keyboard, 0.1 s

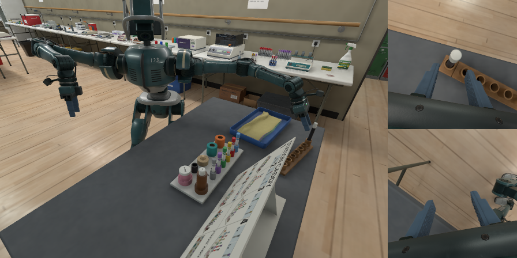R -535 420 779, -1 98 -18, -26 17 95, 60. L 542 476 772, 45 85 -28, -54 1 -84, 44. Base. Camera 1333, 1 55 84, 100 -1 0

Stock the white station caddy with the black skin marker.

L> d2 f1 s1
